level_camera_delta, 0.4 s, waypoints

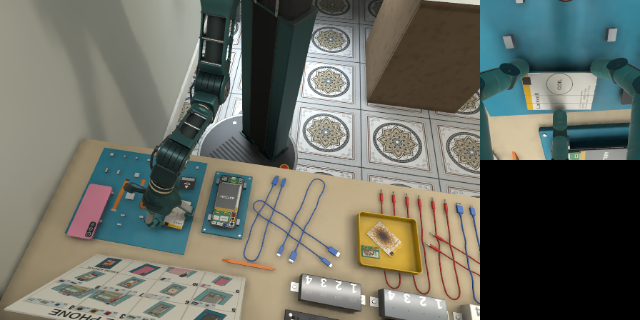R -211 836 293, 1 100 1, 69 -1 72, 76, tips 0 -46 153, 40 23 152, -40 23 152. Base. Camera 860, -1 88 48, 100 1 0

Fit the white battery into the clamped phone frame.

R499501500500500500494t500502500i499499500m501499500 B500500500
